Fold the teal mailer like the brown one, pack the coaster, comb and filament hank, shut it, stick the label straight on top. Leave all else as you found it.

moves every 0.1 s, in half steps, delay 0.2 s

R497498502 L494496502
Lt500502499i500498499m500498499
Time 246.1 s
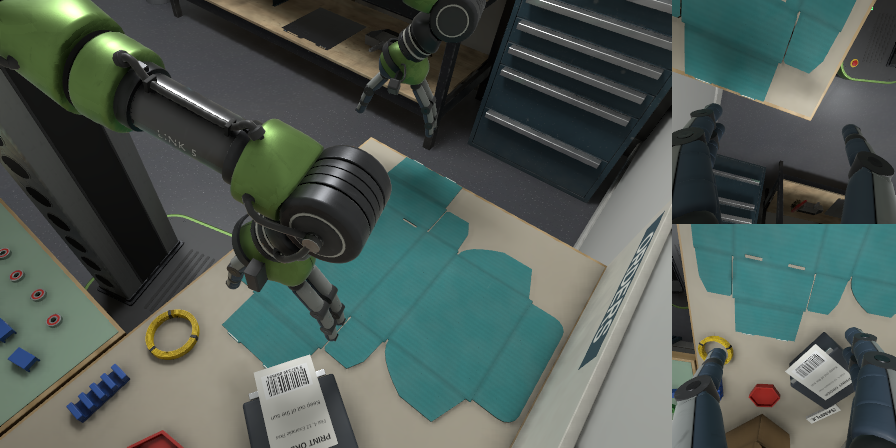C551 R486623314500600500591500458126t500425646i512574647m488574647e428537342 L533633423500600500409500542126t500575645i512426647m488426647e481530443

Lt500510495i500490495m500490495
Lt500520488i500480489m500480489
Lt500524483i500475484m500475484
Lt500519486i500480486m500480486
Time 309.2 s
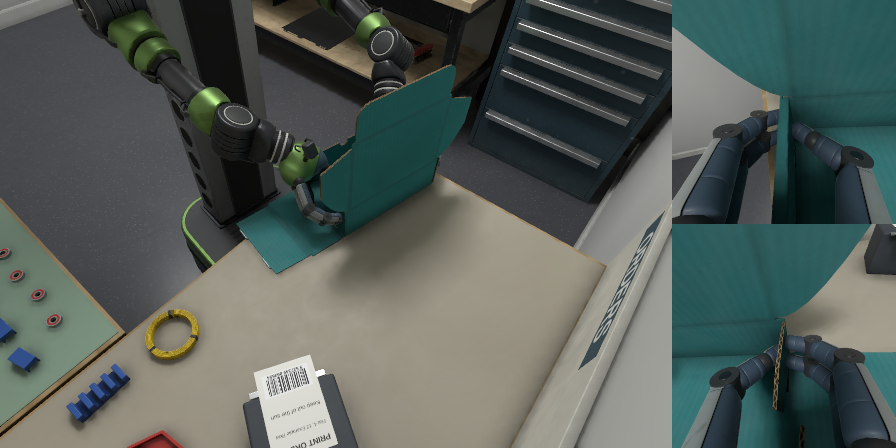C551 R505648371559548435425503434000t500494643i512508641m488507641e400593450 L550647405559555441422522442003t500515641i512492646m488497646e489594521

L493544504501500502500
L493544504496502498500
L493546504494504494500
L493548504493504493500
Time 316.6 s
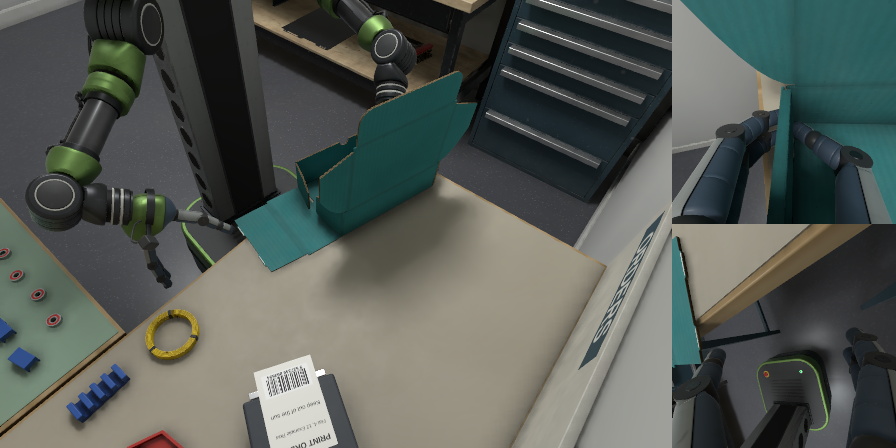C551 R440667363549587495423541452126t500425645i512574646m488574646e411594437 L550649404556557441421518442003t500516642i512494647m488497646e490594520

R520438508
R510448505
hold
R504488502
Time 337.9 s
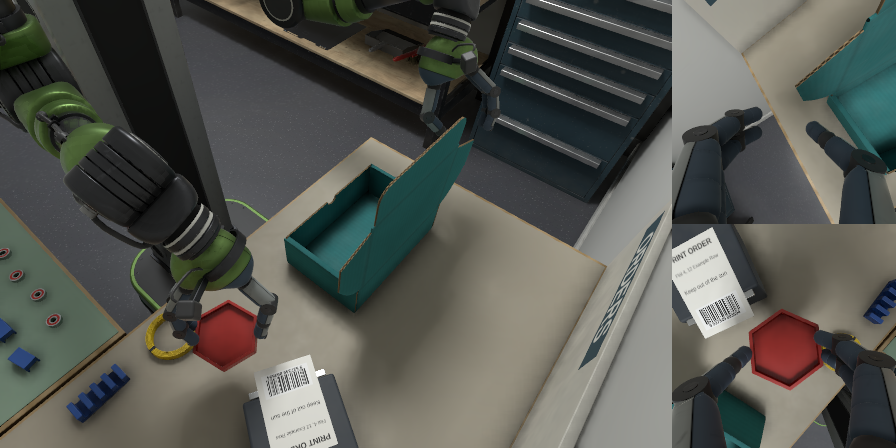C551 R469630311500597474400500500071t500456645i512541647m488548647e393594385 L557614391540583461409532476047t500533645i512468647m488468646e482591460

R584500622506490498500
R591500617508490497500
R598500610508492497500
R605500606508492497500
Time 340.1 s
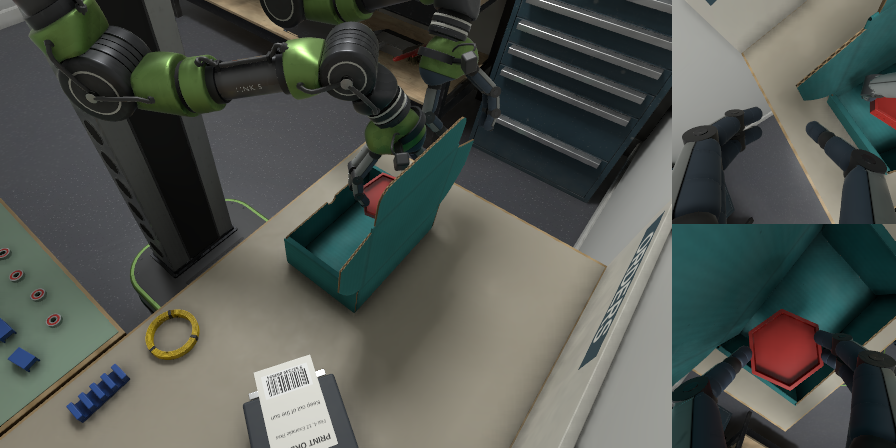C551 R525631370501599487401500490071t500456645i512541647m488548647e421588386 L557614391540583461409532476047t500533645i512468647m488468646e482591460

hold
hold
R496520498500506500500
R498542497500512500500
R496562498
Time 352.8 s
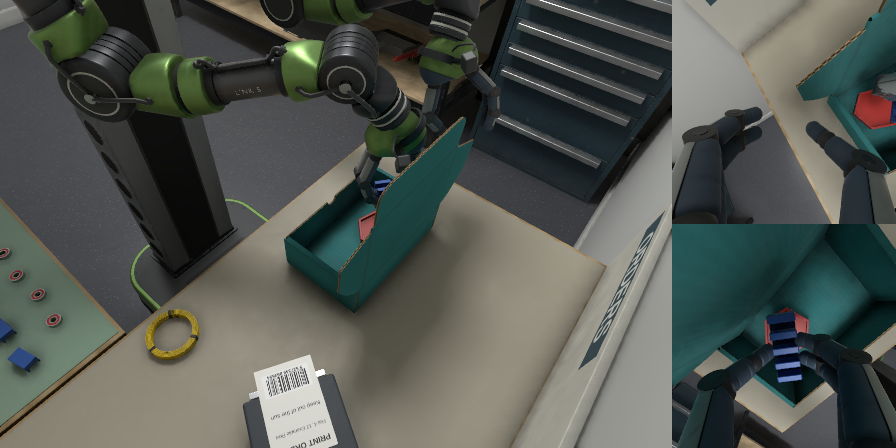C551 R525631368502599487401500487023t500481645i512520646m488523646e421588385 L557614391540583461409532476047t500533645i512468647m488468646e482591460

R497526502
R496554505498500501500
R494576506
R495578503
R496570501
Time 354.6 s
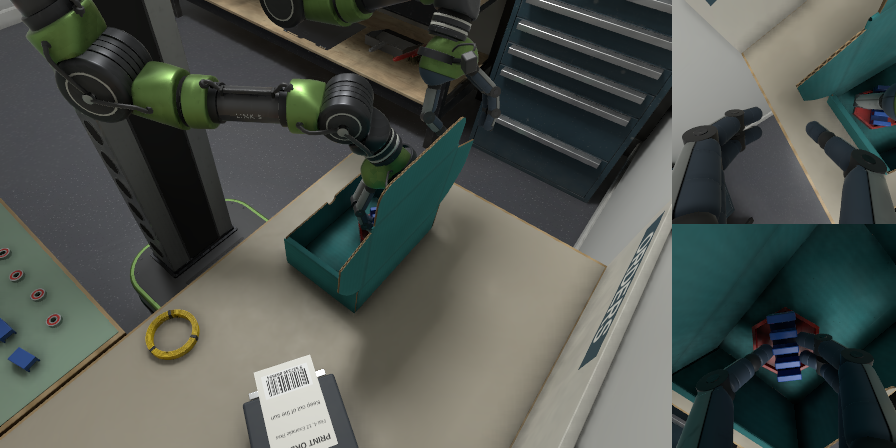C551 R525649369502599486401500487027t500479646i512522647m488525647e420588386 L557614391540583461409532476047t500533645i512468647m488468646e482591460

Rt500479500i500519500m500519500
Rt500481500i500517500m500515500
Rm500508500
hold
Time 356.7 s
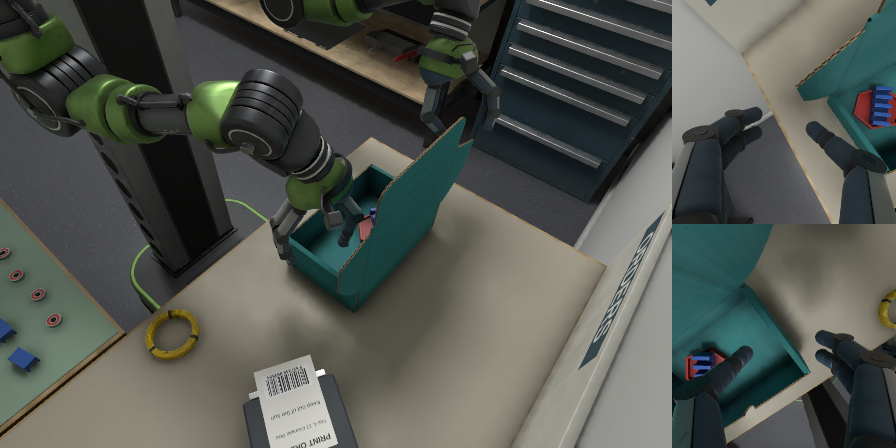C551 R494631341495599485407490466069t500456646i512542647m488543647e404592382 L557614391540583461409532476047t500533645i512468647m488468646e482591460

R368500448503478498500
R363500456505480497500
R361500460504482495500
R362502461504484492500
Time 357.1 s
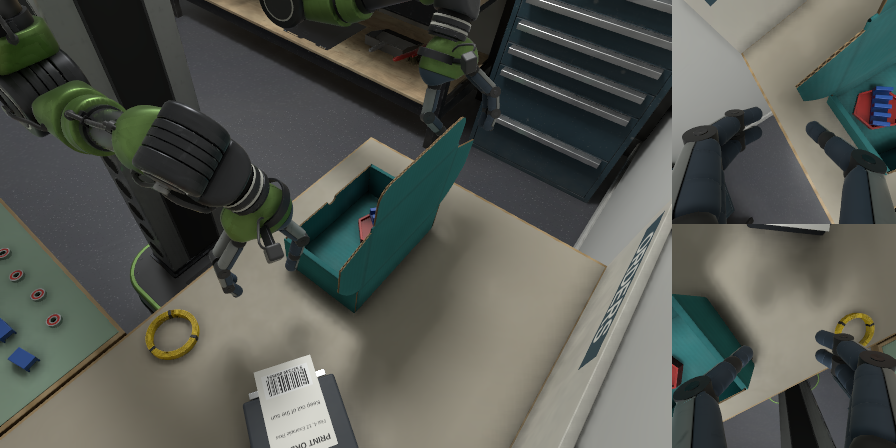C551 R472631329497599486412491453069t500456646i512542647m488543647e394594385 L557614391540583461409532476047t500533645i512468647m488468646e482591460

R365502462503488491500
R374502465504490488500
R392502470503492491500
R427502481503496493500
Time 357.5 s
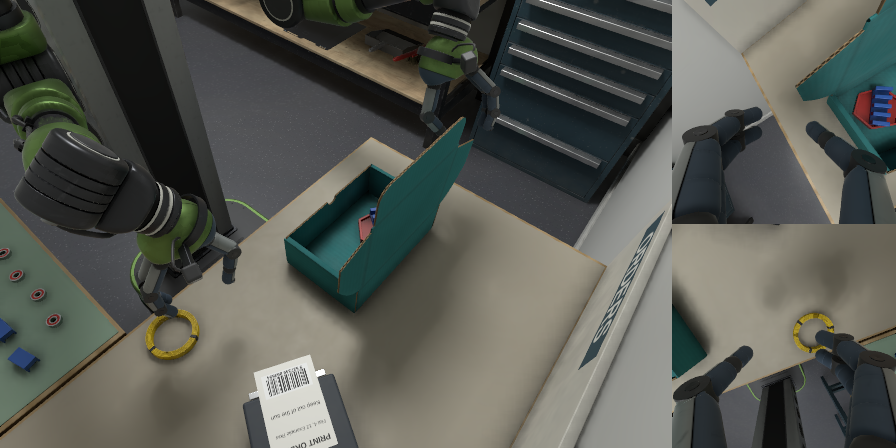C551 R452632323502599489416495446069t500456646i512542647m488543647e389594389 L557614391540583461409532476047t500533645i512468647m488468646e482591460

R462500489501498497500
hold
hold
hold
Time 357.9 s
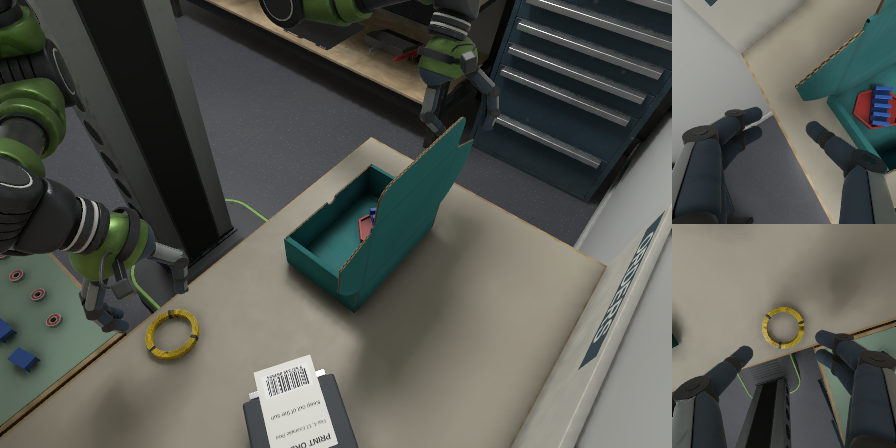C551 R439632319508599490418501443069t500456646i512542647m488543647e387594392 L557614391540583461409532476047t500533645i512468647m488468646e482591460

R494520506t500496500i500505500m500504500
R490544511t500487500i500513500m500513500
R487566516t500484500i500516500m500516500
R485576517499500503500
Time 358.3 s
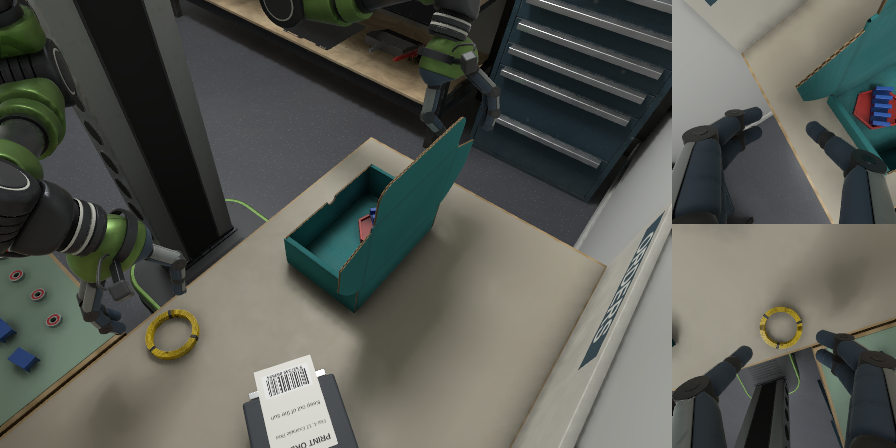C551 R438633319507599490418500443072t500455646i512544647m488544647e387594392 L557614391540583461409532476047t500533645i512468647m488468646e482591460

R488574515
R490568511
R494560506
R497554502
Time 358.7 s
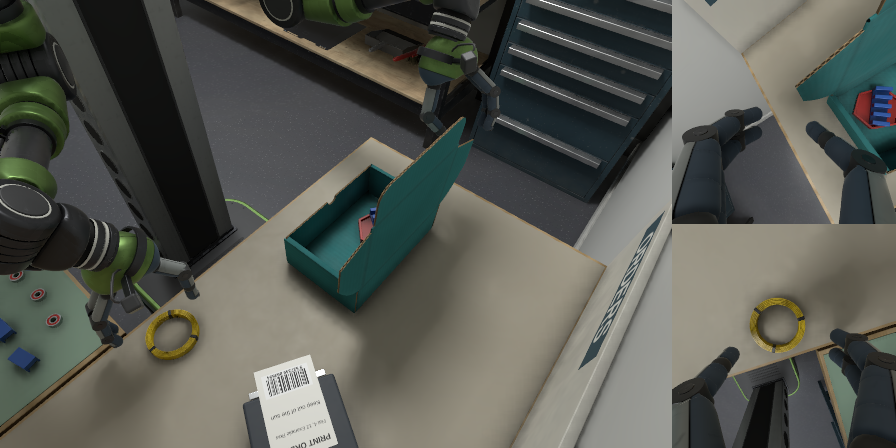C551 R436646321506599490418499443101t500440646i512558647m488558647e386594397 L557614391540583461409532476047t500533645i512468647m488468646e482591460

R498538501
hold
hold
hold
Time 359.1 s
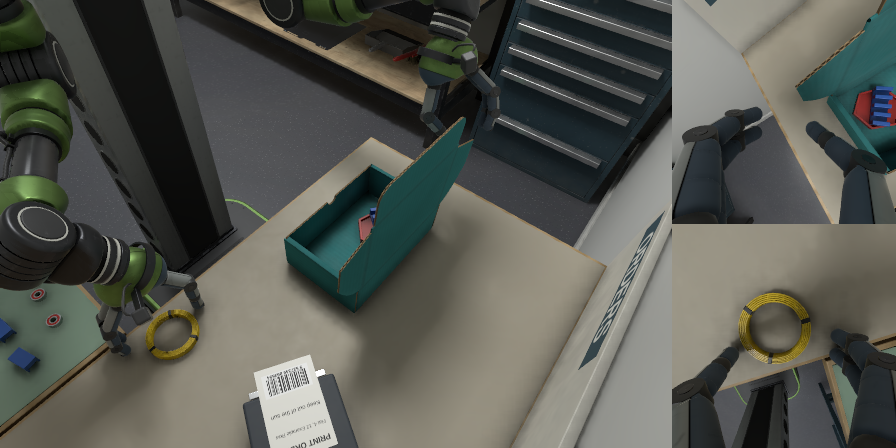C551 R436653321506599490418499443101t500440646i512559647m488559647e385594397 L557614391540583461409532476047t500533645i512468647m488468646e482591460

hold
R498500501
hold
R499502503
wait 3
R498500501t500503500i500497500m500496500
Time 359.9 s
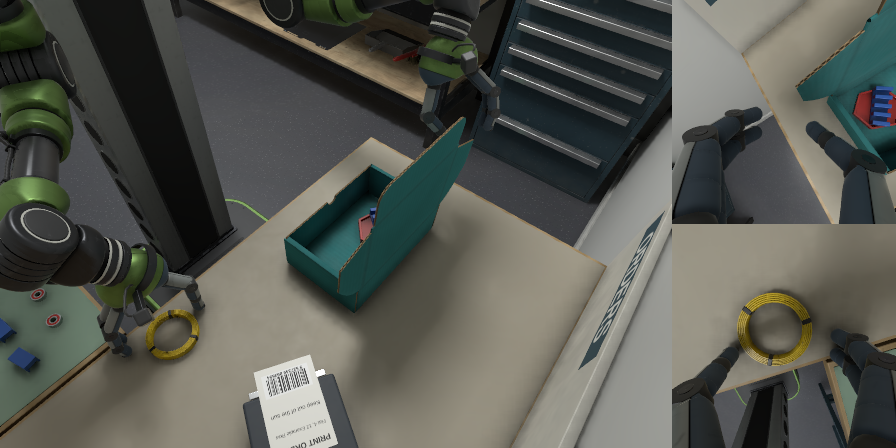C551 R436654322506599490418499443102t500440646i512559647m488559647e385594397 L557614391540583461409532476047t500533645i512468647m488468646e482591460

Rt500511500i500489500m500488500
hold
Rt500511500i500489500m500487501
Rt500511500i500489500m500487501
Rt500500499i500500499m500498501
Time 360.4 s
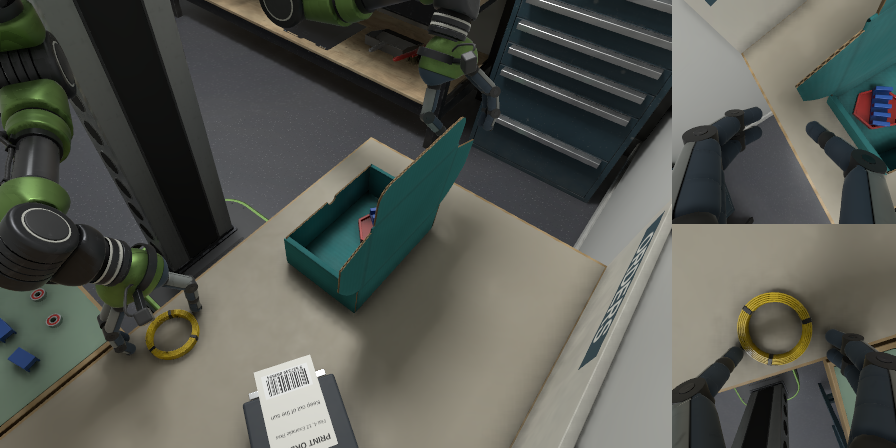C551 R436654322506599490418499443085t500449646i512549647m488552646e385594397 L557614391540583461409532476047t500533645i512468647m488468646e482591460

Rt500504500i500497500m500494500
Rt500509499i500494499m500490499
Rt500513499i500490499m500487499
Rt500512499i500491500m500488500
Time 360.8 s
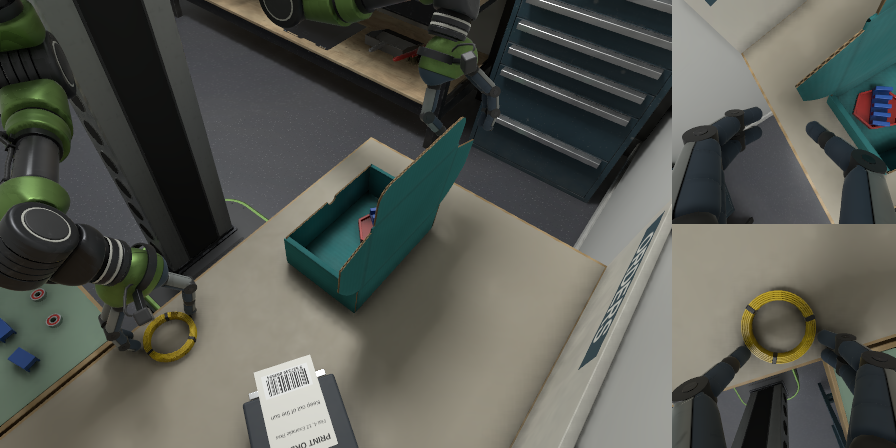C551 R436654322505599490418499443075t500454645i512545647m488549647e385594397 L557614391540583461409532476047t500533645i512468647m488468646e482591460

R498496501t500511499i500488499m500489500
R498472501501500497500i500487499m500493500
R500442500t500507499i500489499m500497500
R501412502t500503500i500491500m500499500
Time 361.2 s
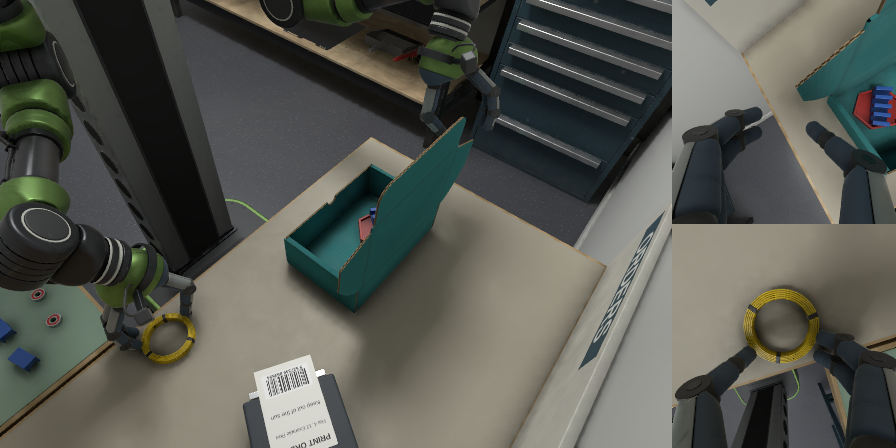C551 R436653322506599490418499443060t500462645i512542647m488536646e385594397 L557614391540583461409532476047t500533645i512468647m488468646e482591460

R507396503t500502500i500492500m500501500
R529398507499504503500t500501500i500493500m500502500
R555408512499508506500t500501500i500494500m500503501
R588436521498512508500
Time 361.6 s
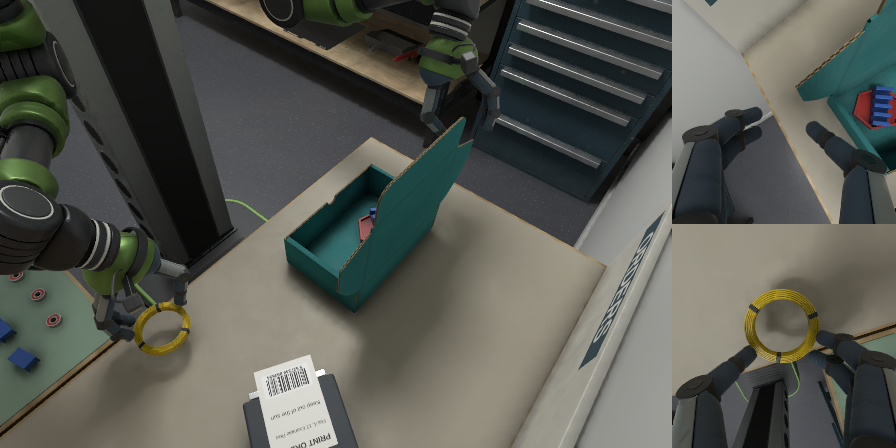C551 R437640322507599490418500443060t500461645i512542647m488535646e386594396 L557614391540583461409532476047t500533645i512468647m488468646e482591460

R613464526498516511500t500501500m500502500
R628486531498520511500i500496500
R635496534497522509500t500502500i500495500
R636500535496526505500t500504500i500494499
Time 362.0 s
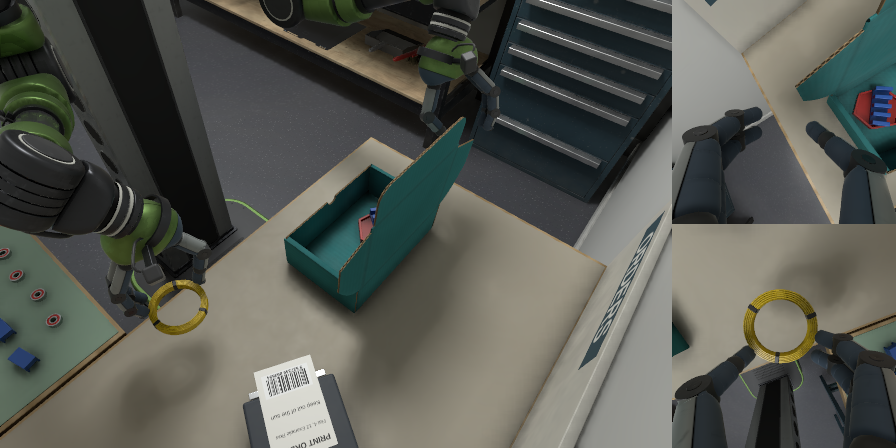C551 R450631324500599489414494449063t500459645i512541647m488537647e388594390 L557614391540583461409532476047t500533645i512468647m488468646e482591460

R636500535495528503500t500505500i500493499m500499500
R633500539494530499500m500498500
R629500547497530495500
R625500559497530492500i500494500m500499500
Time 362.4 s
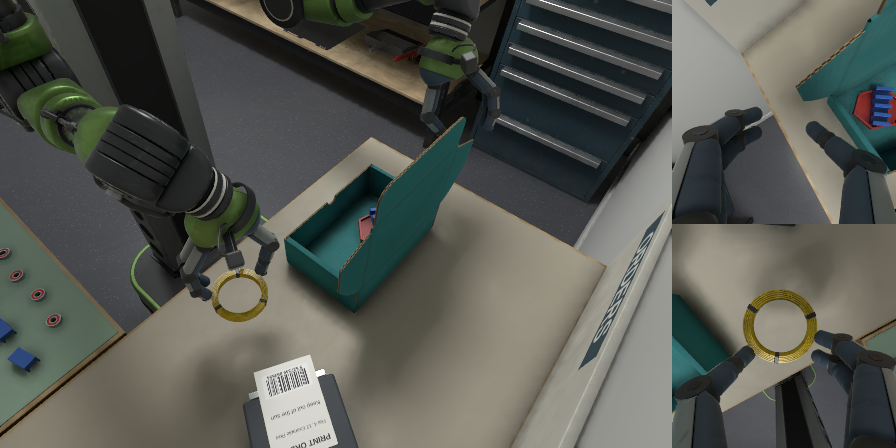C551 R472631330494599487408489462062t500460646i512541647m488538646e396594384 L557614391540583461409532476047t500533645i512468647m488468646e482591460

R619500568500530488500t500503500i500495500m500501500
R614500576498530487500
R608500580500528486500t500502500i500496500
R598498577500526486500
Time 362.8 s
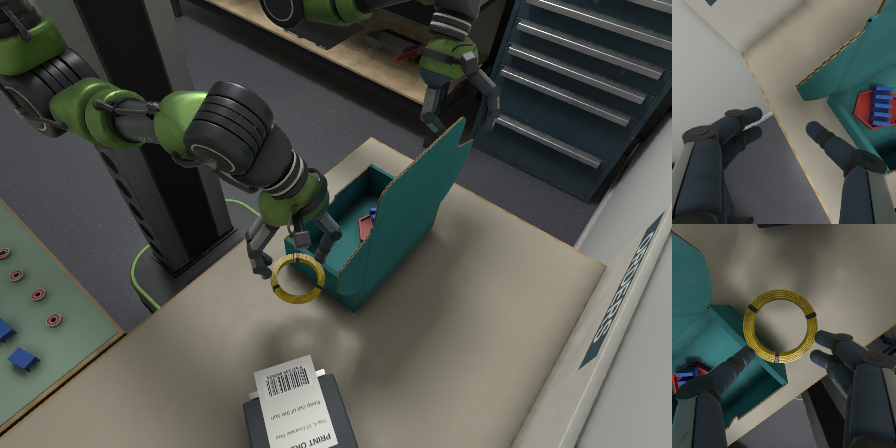C551 R492631339495599486403492478062t500460646i512541647m488537646e404593382 L557614391540583461409532476047t500533645i512468647m488468646e482591460

R583498568500522486500m500501500
R556498545i500494499
R528500525t500503499
Rm500499500
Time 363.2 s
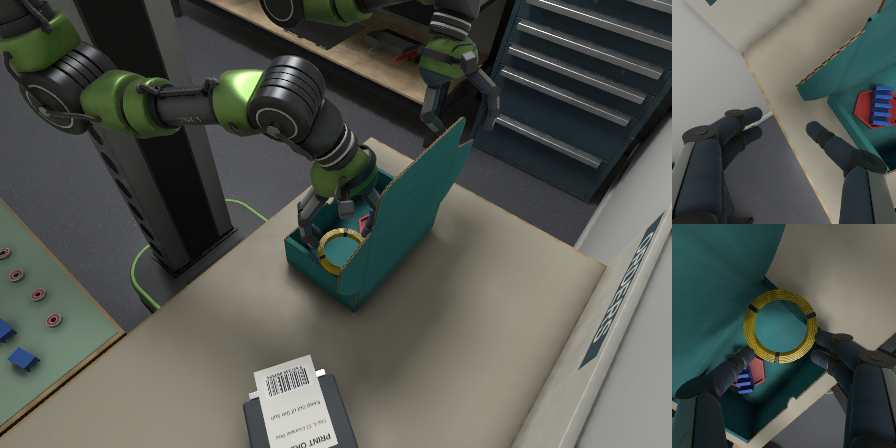C551 R508631350500599487400499492063t500459646i512541647m488537646e410591383 L557614391540583461409532476047t500533645i512468647m488468646e482591460

Rt500504499
Rt500504500
Ri500495500
Rt500503500m500501500
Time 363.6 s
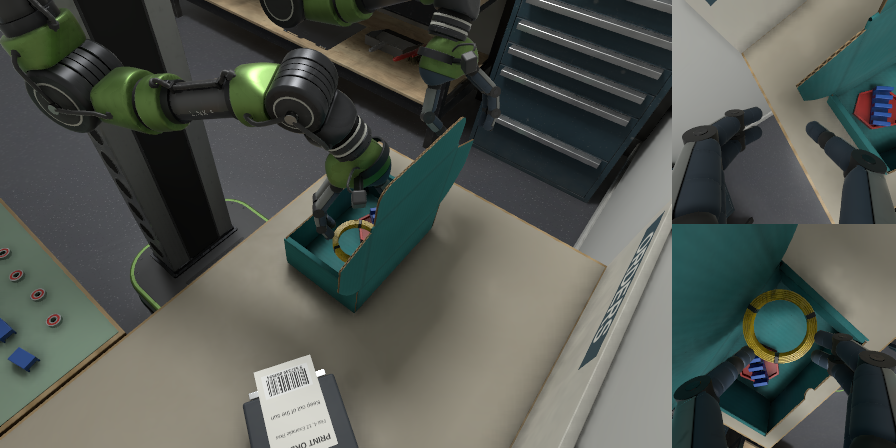C551 R511631352502599487400501493062t500459645i512541646m488537646e410591383 L557614391540583461409532476047t500533645i512468647m488468646e482591460

hold
R496498501t500502500i500495500
hold
Rt500503500
R497498499t500504500i500494500
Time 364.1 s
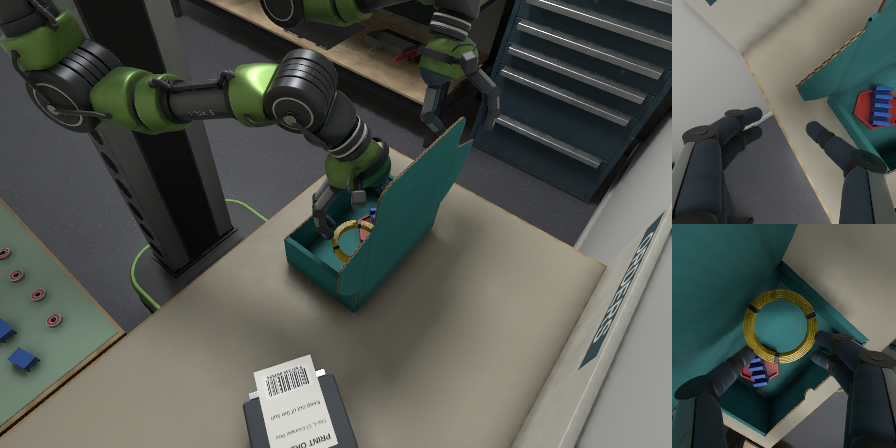C551 R510631352502599487400501493063t500459645i512541647m488537646e410591383 L557614391540583461409532476047t500533645i512468647m488468646e482591460

Rm500499500
hold
hold
R500522500i500495499
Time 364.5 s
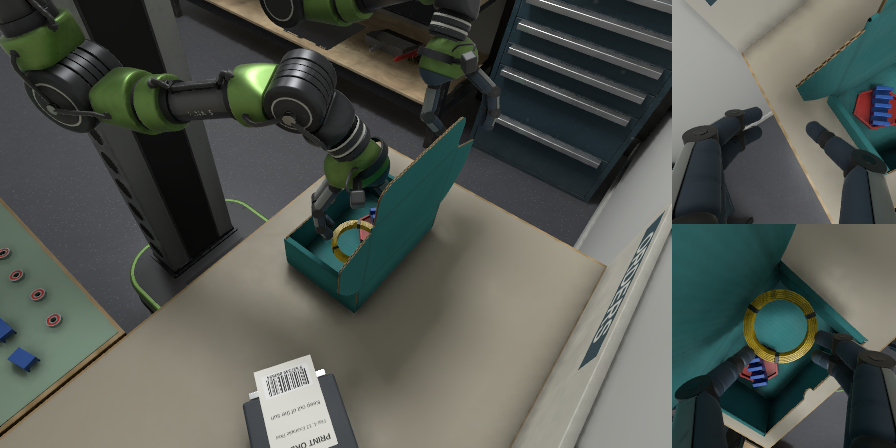C551 R510631352502599487400501493062t500460646i512541647m488537646e410591383 L557614391540583461409532476047t500533645i512468647m488468646e482591460

R501546502498500501500t500503500
R500568500m500501500
R500576500t500502500
R498574501i500496500
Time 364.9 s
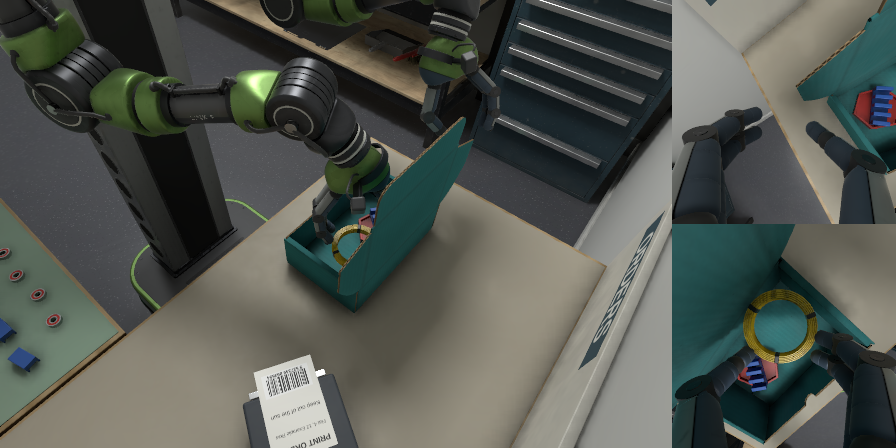C551 R511637352501599486400500493062t500459646i512541646m488537646e410591384 L557614391540583461409532476047t500533645i512468647m488468646e482591460

R498568501
R498558501t500504500i500495500
R497548499m500499500
R497530499i500494499
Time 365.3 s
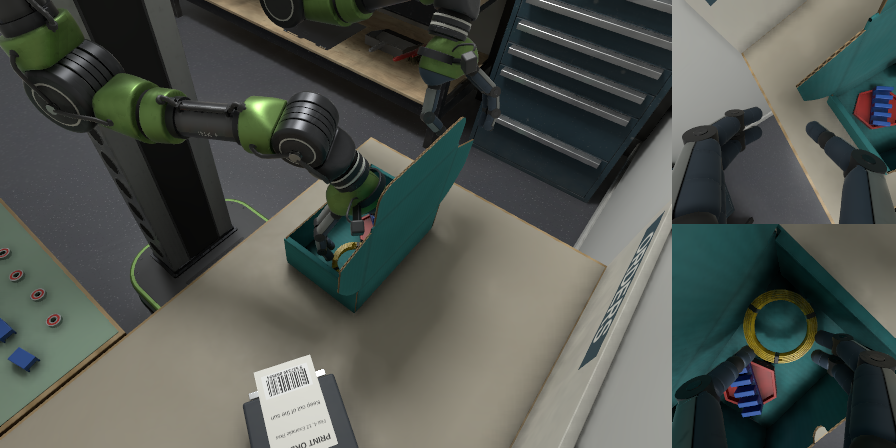C551 R511648352501599486400500493063t500459646i512541647m488538646e410592384 L557614391540583461409532476047t500533645i512468647m488468646e482591460

hold
R498504501
R498500501i500495500
Rt500503499m500501500
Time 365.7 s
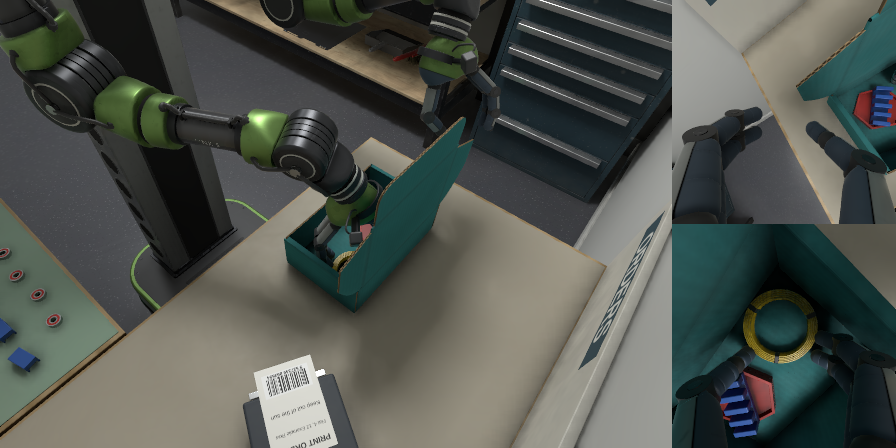C551 R511652352501599486400500493062t500460646i512541646m488537646e410592384 L557614391540583461409532476047t500533645i512468647m488468646e482591460

Rt500502499i500496500
Rt500501500i500498500
Rt500500501i500499500m500499500
Rt500499501i500501500m500501500
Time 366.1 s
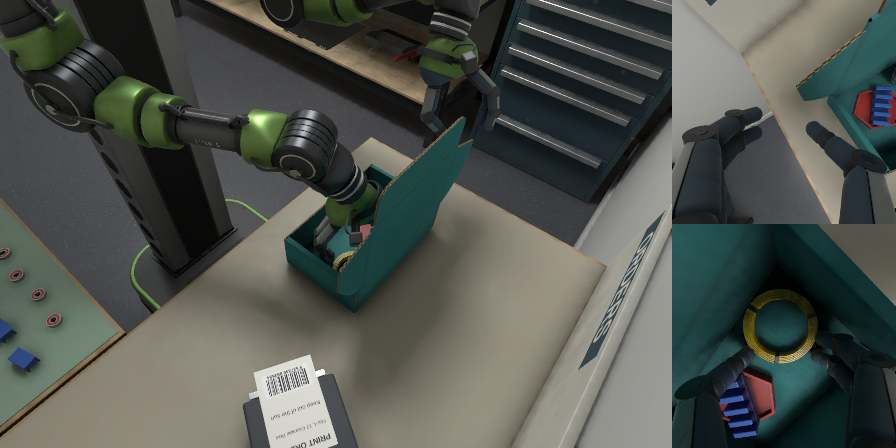C551 R511652352501599486400500493063t500459645i512541646m488537646e410592384 L557614391540583461409532476047t500533645i512468647m488468646e482591460

Rt500497500i500503500m500503500
Rt500496500i500504500m500505500
Rt500492500i500508500m500510500
Rt500490500i500509500m500512500
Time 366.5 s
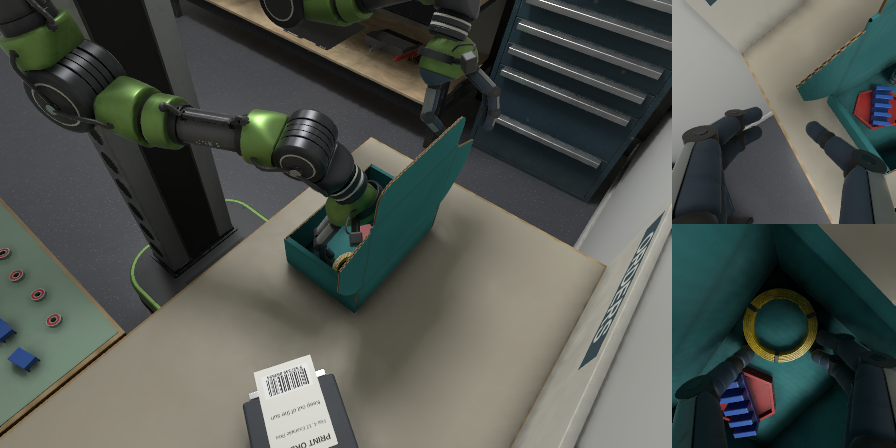C551 R511652352501599486400500493068t500457646i512543647m488539646e410592384 L557614391540583461409532476047t500533645i512468647m488468646e482591460

Ri500507500m500510500
hold
hold
R498482501
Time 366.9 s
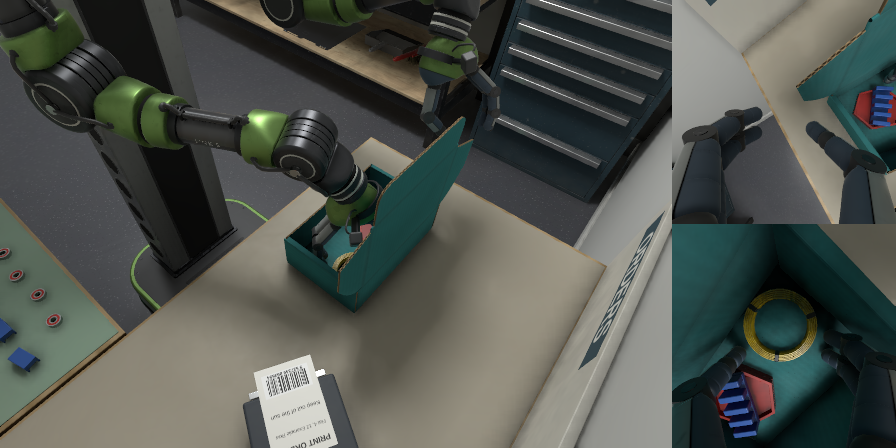C551 R511652352501599486400500493087t500447646i512552647m488551646e410592384 L557614391540583461409532476047t500533645i512468647m488468646e482591460

R498452501
R497420499500498500500
R492398498498494501500
R484402494495484503500
R473422489491472508500
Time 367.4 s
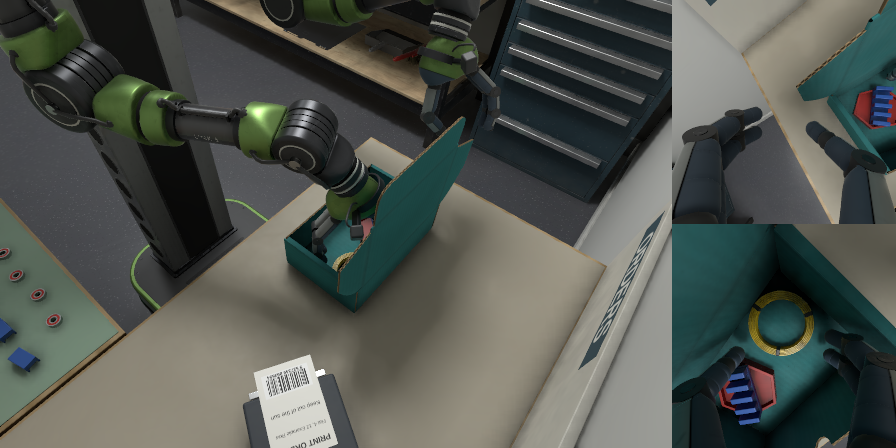C551 R511645352501599486400500493088t500447646i512552647m488551646e409592384 L557614391540583461409532476047t500533645i512468647m488468646e482591460

R464446485488460510500
R459462481486454512500
R456470481486452512500
R456472481486452512500
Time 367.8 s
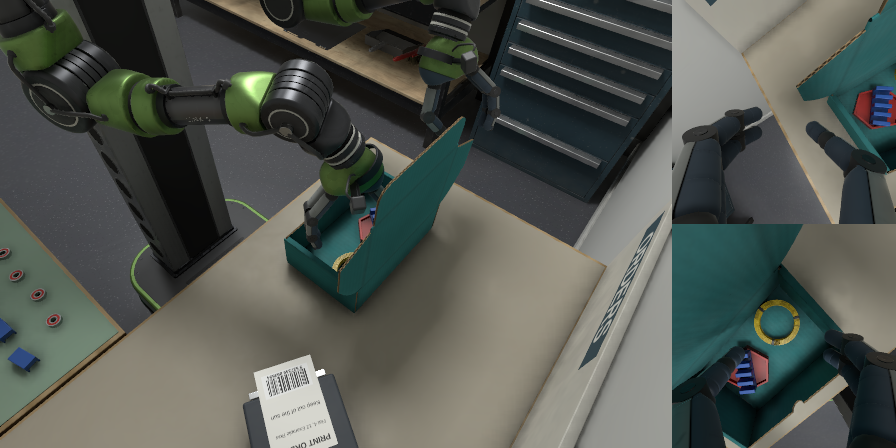C551 R507632350500598481403496478088t500447646i512552647m488551646e408592383 L557614391540583461409532476047t500533645i512468647m488468646e482591460

R458474480486452512500
R460474479488452510500
R463474476488452508500
R467474471490452507500
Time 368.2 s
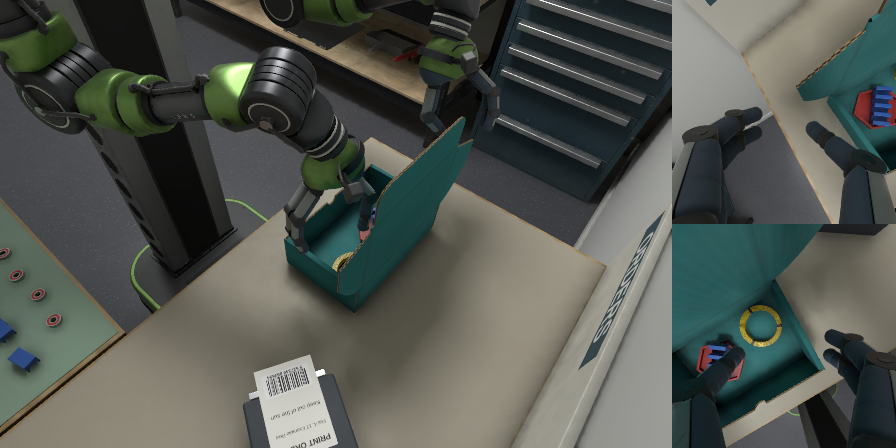C551 R500628347500596473412487453088t500447646i512552647m488551646e406592383 L557614391540583461409532476047t500533645i512468647m488468646e482591460

R473476465492450505500
R479478461493450504500
R486478457495448503500
R491478453497450499500
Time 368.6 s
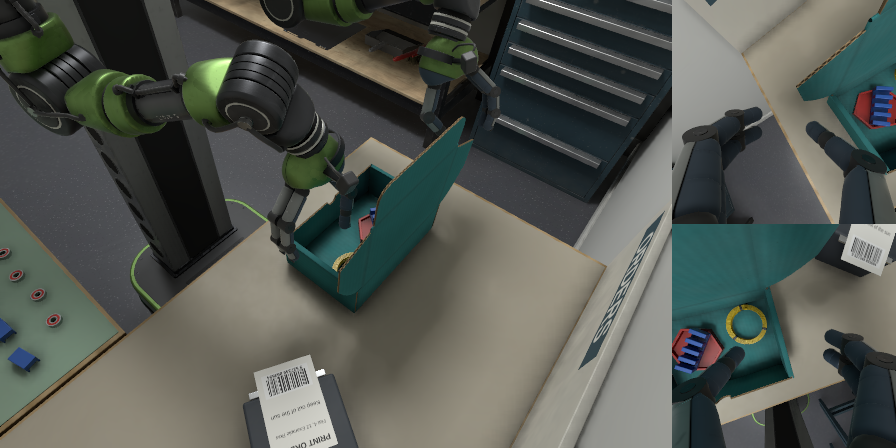C551 R496625343504595469426482435088t500447646i512552647m488551646e405593383 L557614391540583461409532476047t500533645i512468647m488468646e482591460

R494478451499448498500
R496478450499450498500
R496480450500448500500
R497478447502450499500
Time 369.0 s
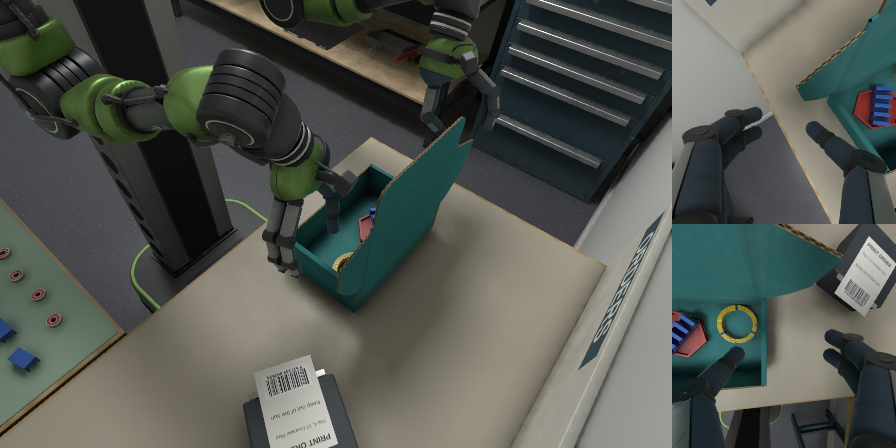C551 R494621334514594469451480415088t500447646i512552647m488551646e408591378 L557614391540583461409532476047t500533645i512468647m488468646e482591460

R497480447498452494500
R495478446492456484500
R495478446485460477500
R493478445480462473500
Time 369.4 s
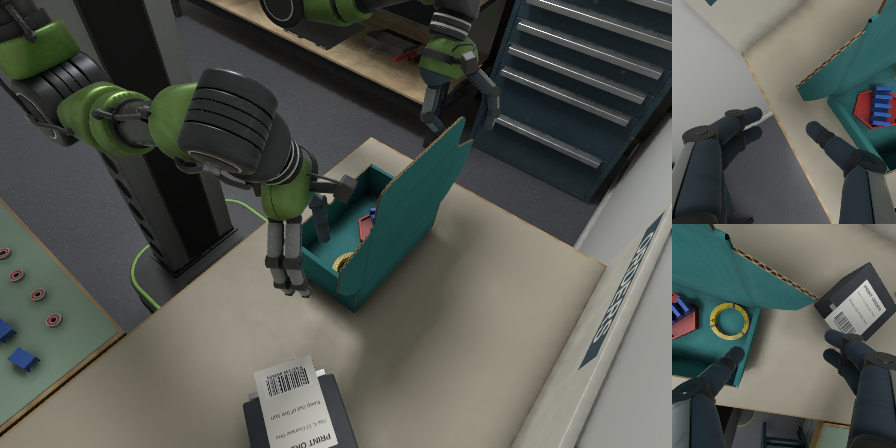C551 R494618326523594474475480405088t500447646i512552647m488551646e411590372 L557614391540583461409532476047t500533645i512468647m488468646e482591460

R494482454481470479500
R496488472488480486500
hold
hold
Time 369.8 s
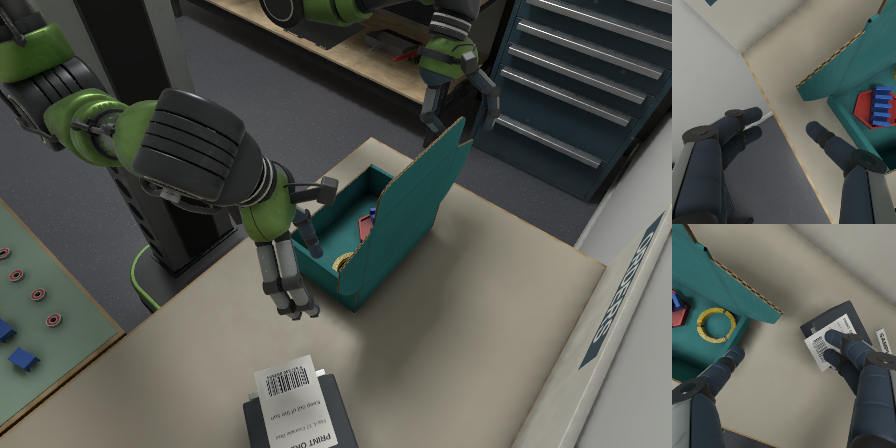C551 R494615318539588472490474404088t500447646i512552647m488551646e409590371 L557614391540583461409532476047t500533645i512468647m488468646e482591460

hold
R498498501
R501496502t500503499i500496500m500495500 L496498498
R517492508t500511499i500488500m500487500 L494492480501502502500
R536488515498498501500t500511500i500488500 L490488459
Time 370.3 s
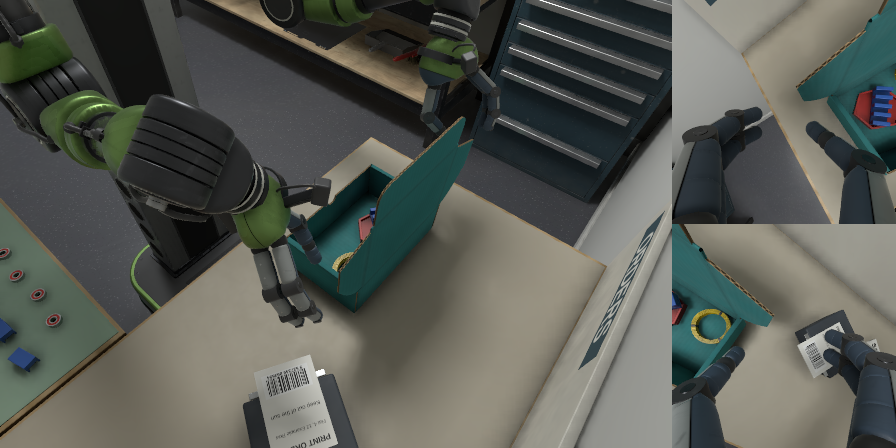C551 R494614316543586472494472404088t500447646i512552647m488551646e409590371 L557614391540583461409532476047t500533645i512468647m488468646e482591460

R552486521499496503500t500512500i500488500m500488500 L486484442501504504500
R558486527501494504500t500512500i500489500m500494500 L482486436502504506500
R557488532503494505500t500507500i500495500m500495500 L477488436502506506500
R551492538504494507500t500502500 L469492439503506505500
